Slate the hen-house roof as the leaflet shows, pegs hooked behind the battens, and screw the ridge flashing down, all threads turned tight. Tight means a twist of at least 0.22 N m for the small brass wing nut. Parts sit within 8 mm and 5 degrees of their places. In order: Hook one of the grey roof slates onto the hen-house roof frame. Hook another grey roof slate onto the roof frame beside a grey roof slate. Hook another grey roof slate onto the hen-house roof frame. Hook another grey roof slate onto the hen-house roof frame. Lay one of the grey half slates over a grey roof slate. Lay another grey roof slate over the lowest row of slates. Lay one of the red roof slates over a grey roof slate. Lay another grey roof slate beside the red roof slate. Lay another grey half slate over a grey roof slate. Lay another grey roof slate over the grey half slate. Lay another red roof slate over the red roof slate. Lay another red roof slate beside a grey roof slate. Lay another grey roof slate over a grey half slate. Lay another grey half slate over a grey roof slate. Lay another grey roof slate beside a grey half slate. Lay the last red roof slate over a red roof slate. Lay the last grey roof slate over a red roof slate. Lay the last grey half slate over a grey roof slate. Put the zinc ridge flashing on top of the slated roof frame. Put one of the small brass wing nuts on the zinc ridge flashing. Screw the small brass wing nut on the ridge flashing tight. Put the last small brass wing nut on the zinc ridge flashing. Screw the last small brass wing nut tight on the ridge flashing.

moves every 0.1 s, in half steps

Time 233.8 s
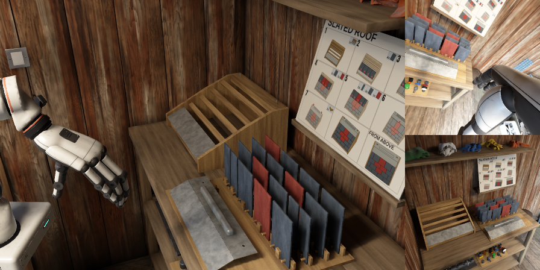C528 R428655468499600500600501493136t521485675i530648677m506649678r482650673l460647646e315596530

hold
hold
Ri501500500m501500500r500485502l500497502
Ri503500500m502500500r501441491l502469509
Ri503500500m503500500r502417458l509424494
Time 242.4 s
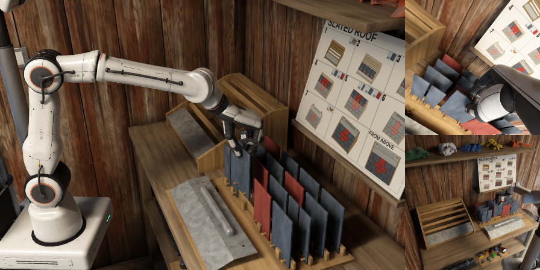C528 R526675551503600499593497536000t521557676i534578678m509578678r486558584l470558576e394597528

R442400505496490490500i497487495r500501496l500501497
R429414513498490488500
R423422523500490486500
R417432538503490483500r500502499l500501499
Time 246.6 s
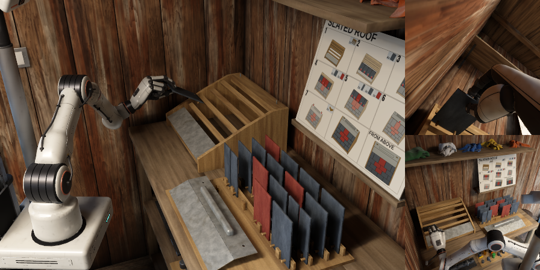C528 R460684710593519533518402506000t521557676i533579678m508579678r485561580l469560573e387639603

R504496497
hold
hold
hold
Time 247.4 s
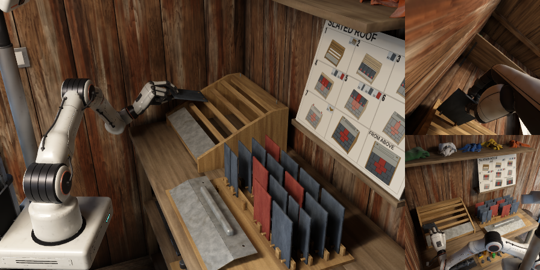C528 R462691710593519532518402506000t522557676i533579678m508577677r485561580l469560573e388643605

R504518497500498500500
R502516500498496500500
R502516500498496500500
R500518500500494500500
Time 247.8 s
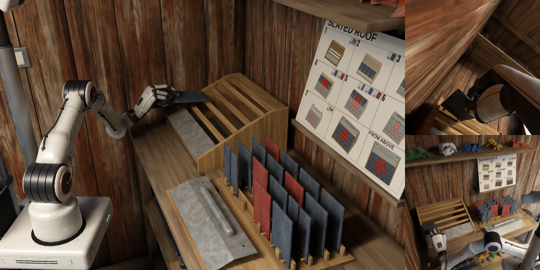C528 R462695711592519535517402507000t522556676i533578678m508576677r485561580l469560573e389645606

R491520497498494502500t501525491m500489495
R485524492497498507500
R480532491496500511500
R480538491494500513500t500527490m499491496
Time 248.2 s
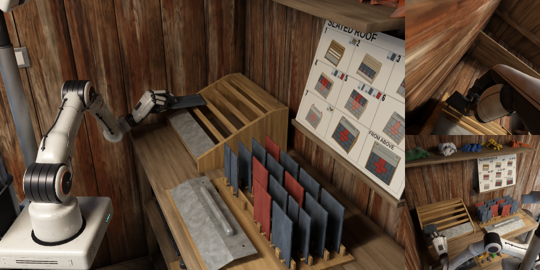C528 R459702710590524537523403510001t521554677i533576677m509576677r485561580l469560573e388645606

R485538492492502513500
R489536494494504513500t501528489i498490496m499490495
R493522497497502509500
hold
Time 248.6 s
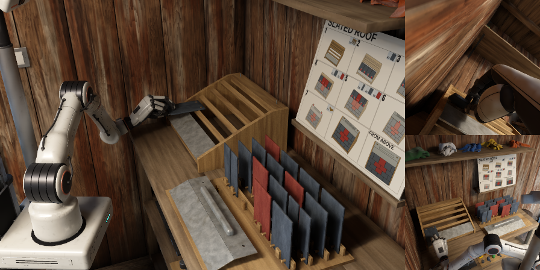C528 R457709709589531534529405512001t521554677i533576677m509577677r485561580l469560573e386645606

hold
hold
R502508502496504511500t501514495i499495498m499495497
R507520503493506517500t500501500i500499500m500499500
R506526501494506515500t501500500i500501500m500501500
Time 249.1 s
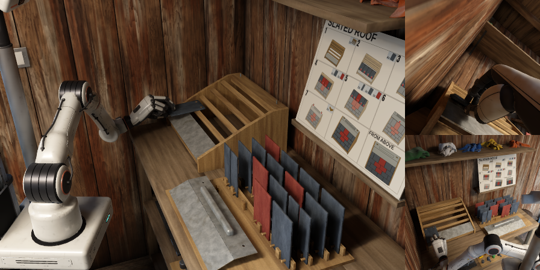C528 R457711709588537531534407513005t521550678i533576677m509577676r485561580l469560573e385645606

R504530497t500501499i500502500m500501500
R493524495i500503500m500501500
R482522491t500501499i500502500m500501500
R472522488t500495499i500506499m500504499r500497504l501497503
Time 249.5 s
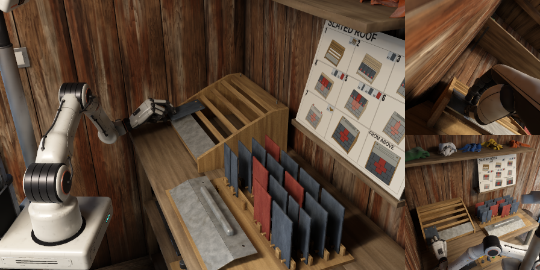C528 R456716708587539530537408513010t521551677i533582678m510584678r485561580l469560573e384648608

R465518485499500504500t500493499i500507499m499503499r500496505l500498504
R457502483i500506500m499502499r500497509l501497508
R452482479497498507500t500495501i501502501r500499507l501499505
R466466467492494515500t500501501i501498501m500500501r500499505
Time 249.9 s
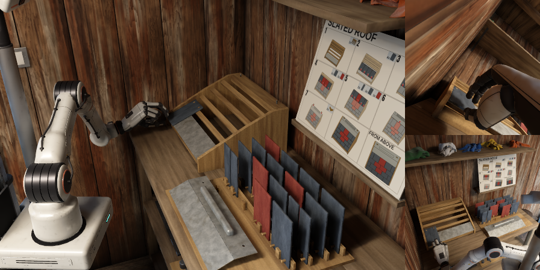C528 R447717705586542530539409515022t521544676i533589678m509587677r486557588l469556580e379644606

R492460453490492524500r500500503l501500502
R524456435490492526500i500498500r500500503l500500502
R548458421490494526500r500500503l500500502
R559464414490496524500l500500502
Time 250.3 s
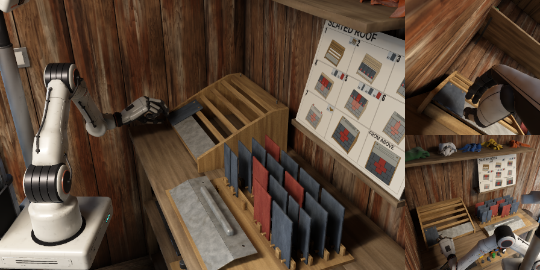C528 R450710692575559531554419524019t521546677i534586678m509587678r486557592l469556582e382622590

R560468409491498522500
R556472408493498519500l501499502
R555474404493498517500
R553476404492500515500
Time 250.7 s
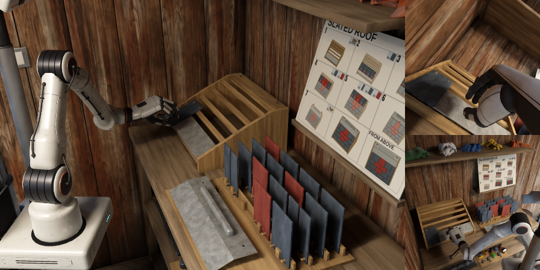C528 R462705671564571529564430530019t521546677i534586678m509587678r486557593l470555584e387606569

R551478403493500517500
R549478401495500517500
R547478399494498515500
R545478400494498515500
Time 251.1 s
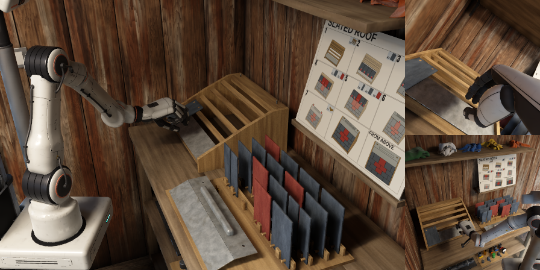C528 R472701650554580527572440534019t521546677i534586678m509587678r486557593l470555585e387598548

R545478400496500515500
R543478400496502513500
R543476400496502511500
R540474398498504511500
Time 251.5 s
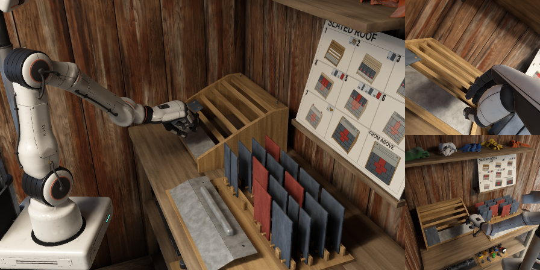C528 R481697628545586525578449536019t521546677i534586678m509587678r486557593l470555585e380595530

R538476397498504511500
R536476397497504509500
R534476397497506509500
R534478397495506509500
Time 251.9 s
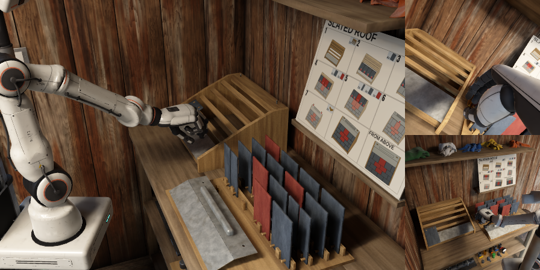C528 R488692605538589523583456534019t521546677i534586678m509587678r486557593l470555585e369596520

R534478397495506509500
R534478395495506509500
R534480395493506507500
R536486395491506509500
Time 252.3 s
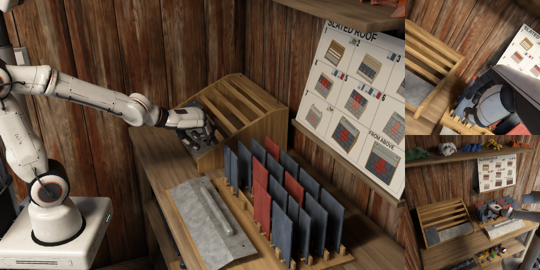C528 R494687583533593519587463533019t521546677i534586678m509586678r486557593l470555585e360597519

R540490394492508511500
R544490394492508511500
R546490395490506512500
R551488399490506512500
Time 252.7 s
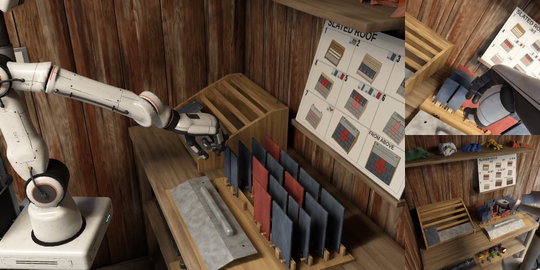C528 R502684560525596512591473531019t521546677i534586678m509586678r486557593l470555585e362596525

R553486402489506510500
R558484406491506509500
R560482409491506508500
R563482411491504508500
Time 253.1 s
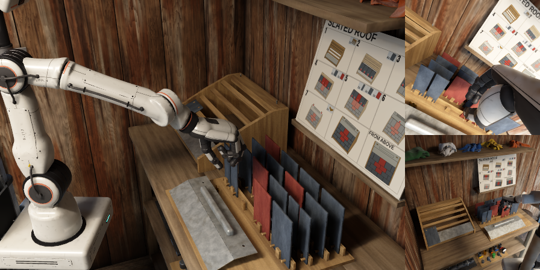C528 R514681539517598506594482529019t521546677i534586678m509586678r486557593l470555585e374595527

R565482413493504505500
R565486415494504503500
R565486415494502503500
R565488415494502503500
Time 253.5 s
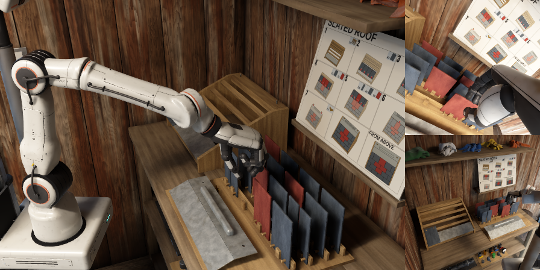C528 R528677520512599502595487528019t521546677i534586678m509587678r486557593l470555585e391596524

R565492415494502501500
R565498415494502503500
R562504417495500505500
R558518422497496507500
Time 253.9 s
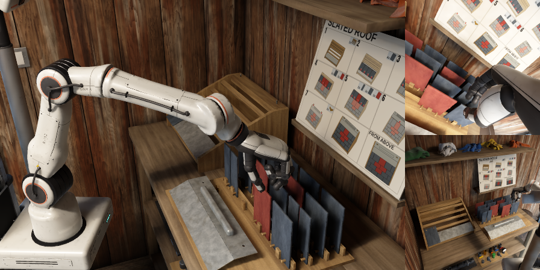C528 R543677500508600499596493528019t521546677i534586678m509587678r486557593l470555585e409601517

R548530434500494510500
R528540461502494510500
R509542491501496506500
R498526502500498502500
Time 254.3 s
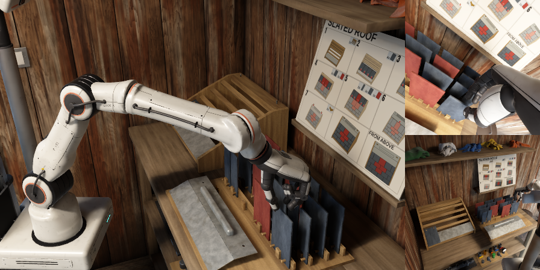C528 R549686491500600500595500532019t521546677i534586678m509586678r486557593l470555585e423609510

hold
hold
hold
hold
R496500501
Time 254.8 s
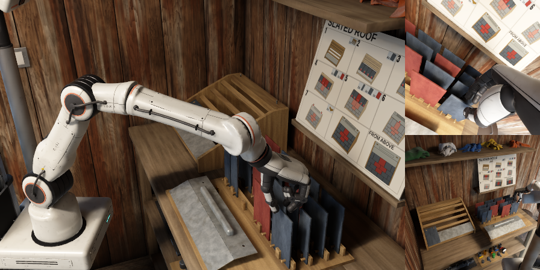C528 R549687491500600500595500532019t521546677i534586678m509586678r486557593l470555585e423609510

R494500503
hold
hold
hold
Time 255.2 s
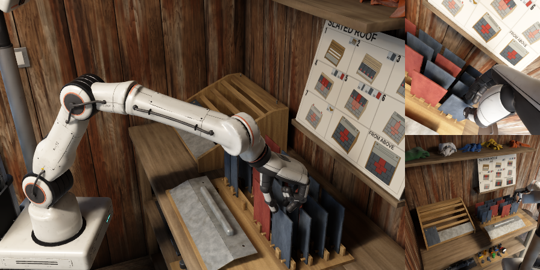C528 R549687492500600500595500532019t521546677i534586678m509586678r486557593l470555585e422609510

R498518502
R501536504
R503542504
R502534502
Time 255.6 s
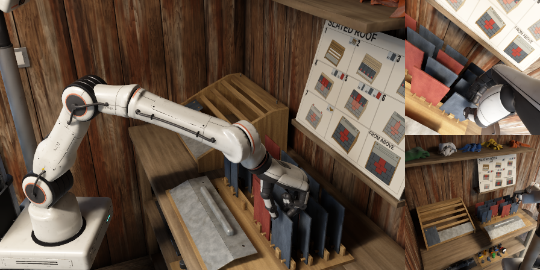C528 R549693492500600500595500532019t521546677i534586678m509586678r486557593l470555585e424610510

R500518502
hold
hold
hold
Rt500504500i500497500m500497500
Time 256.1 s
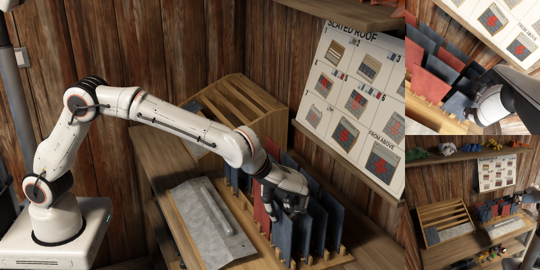C528 R550696493500600500595500532019t521546677i534586678m509586678r486557593l470555585e424610510

Rt500506500i500495500m500494500
Rt500506500i500495500
Rt500506500i500495500m500494500
Rt500506500i500495500m500494500
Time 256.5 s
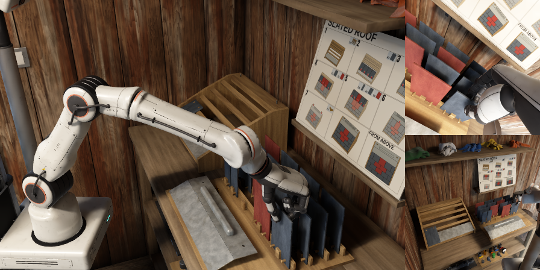C528 R550696493500600500595500532006t521553677i534581678m509580678r486557593l470555585e424610510

Rt500506500i500495500m500494500
Rt500501499m500500499
Rt501512496i498495498m499495497r500501499l500500499
Rt502522491i497491496m499490494r500500496l501500496
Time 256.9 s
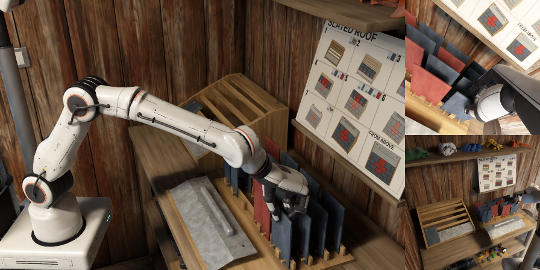C528 R550696493500600500595500532002t521554677i534577679m509578678r486557593l470555584e424610510

Rt503530488i497488494m499486493l501501496
R498492498t503528489r500500496l501501496
R498466498r500500496l501501496
R496434501r500501496
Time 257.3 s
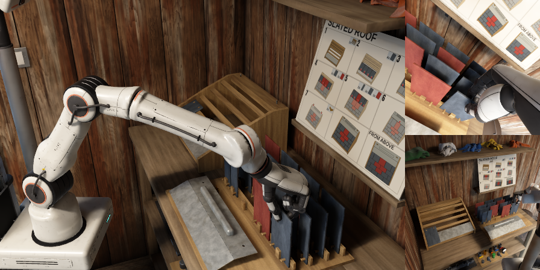C528 R550694492500600500595500532000t521556677i534577678m509578678r486557588l470556579e424610510

R490406502495500497500r500501496l501501497
R484396501493502495500r500501496l500501497
R466396505491504491500
R447404513488506488500r499501496l500501497
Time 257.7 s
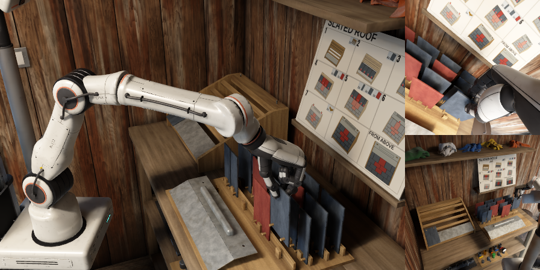C528 R546673492504600496595497531000t521556677i534577678m509578678r486558583l470558575e415604514

R431418525490508487500
R423432539494508489500
R419452550498506488500r500502499l500501499
R418464560500504488500
